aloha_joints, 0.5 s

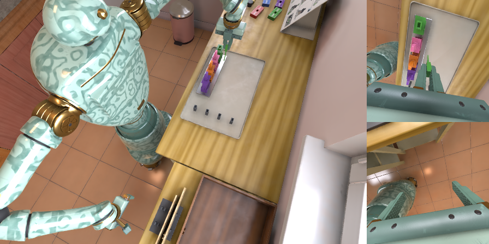R joints 8 95 -37 119 91 -64 51, 309 -450 794, 0 0 -100, 0 -100 0, 110. L joints 109 75 -91 114 136 -119 -7, 427 378 1012, 0 0 -100, 100 7 0, 9. Torso joints 290. Base. Camera 575 -253 1696, -22 30 -93, 89 44 -7
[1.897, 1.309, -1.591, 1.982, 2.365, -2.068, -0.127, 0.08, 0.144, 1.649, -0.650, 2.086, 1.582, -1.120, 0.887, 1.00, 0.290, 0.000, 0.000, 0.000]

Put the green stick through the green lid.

[1.893, 1.578, -1.557, 2.014, 2.381, -2.144, -0.321, 0.06, 0.144, 1.647, -0.649, 2.084, 1.583, -1.123, 0.887, 1.00, 0.290, 0.000, 0.000, 0.000]
